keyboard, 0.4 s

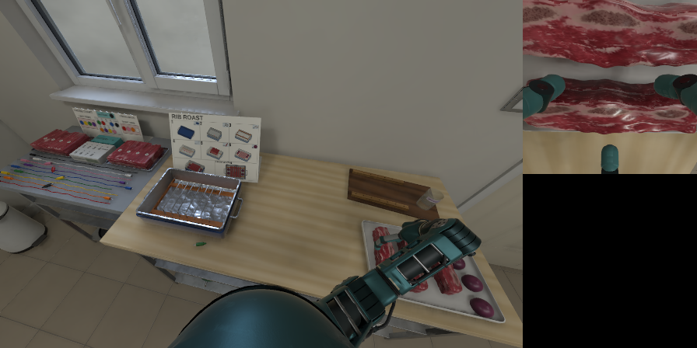R 448 640 243, -13 99 2, -65 -7 -75, 90, tips 0 -54 152, 46 27 152, -46 27 152. Base. Head 0 47. Camera 699, 0 73 68, 100 0 0

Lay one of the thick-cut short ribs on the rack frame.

> f11
